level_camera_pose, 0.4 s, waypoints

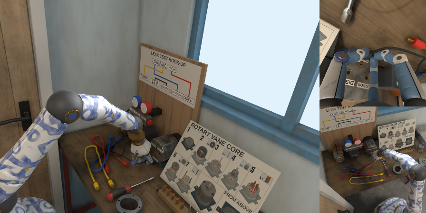R -1 682 881, 23 92 32, -72 -6 69, 8, tips 0 -17 146, 6 8 144, -6 7 144. Base. Camera 1536, 4 41 91, 99 -10 0
R500671470523592532428494569008t500500500i500500500m500500500 B500500500

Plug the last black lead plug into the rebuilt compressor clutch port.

R502672472523592532428494569000t500516492i488488491m513490491
